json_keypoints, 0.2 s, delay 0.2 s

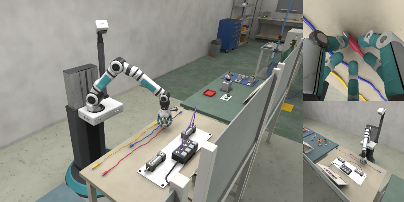R 570 268 40, 1 7 -100, 2 -100 -7, 36, tips 0 -26 147, 25 -8 147, 15 21 146, -15 21 146, -25 -8 147. Base. Camera 1399 -951 1009, -55 69 -46, 77 64 3
{"arm": {"points": [568.7, 259.7, 159.2, 569.9, 296.2, 41.6, 571.1, 240.6, 37.5], "thumb": [0.0, -25.9, 146.6], "index": [24.8, -8.4, 146.6], "middle": [15.0, 21.0, 146.2], "ring": [-15.5, 20.8, 146.4], "little": [-24.7, -8.2, 146.8]}, "base": [0.0, 0.0, 0.000]}

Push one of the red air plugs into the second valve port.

{"arm": {"points": [572.1, 261.7, 139.2, 571.0, 297.4, 21.3, 572.3, 241.6, 17.7], "index": [24.7, -8.2, 145.8], "middle": [15.0, 20.5, 146.3], "ring": [-15.9, 20.8, 146.7], "little": [-24.9, -8.3, 145.9]}, "base": [0.0, 0.2, 0.000]}
